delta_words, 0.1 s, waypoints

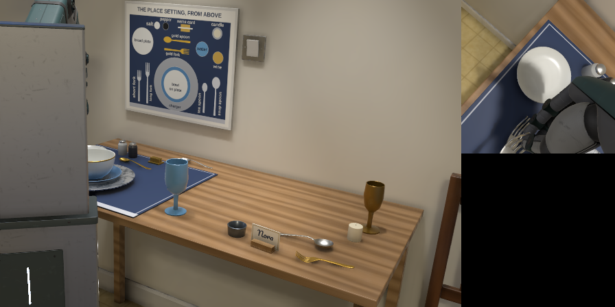R -533 448 1671, -32 79 -52, 44 61 66, 0, tips 15 39 124, 21 51 124, 4 52 124. Base. Camera 583, 2 29 96, 100 -6 0

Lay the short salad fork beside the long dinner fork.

R left 42 down 62 near 4 tipaway 1 ccw 8t503518493i499491496m500496498 B500500500
